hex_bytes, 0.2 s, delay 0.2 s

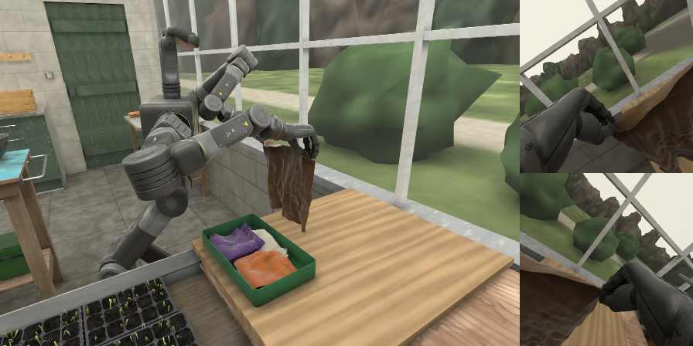R 136 290 902, 41 89 20, 81 -45 38, 0, tips 14 39 125, 21 50 126, 3 49 126, -12 47 122, -28 49 109. L 3 289 1115, 47 88 7, -81 46 -38, 0, tips 15 -34 124, 22 -48 125, 4 -46 125, -12 -47 122, -28 -49 109. Base. Camera 1379, -1 36 93, 100 4 0

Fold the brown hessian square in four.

80A81B8BF81E800801FFF8008008008008008008008008008008008008008008007D87DE8AC7DC8027F7FFF800800800800800800800800800800800800800800800800800800
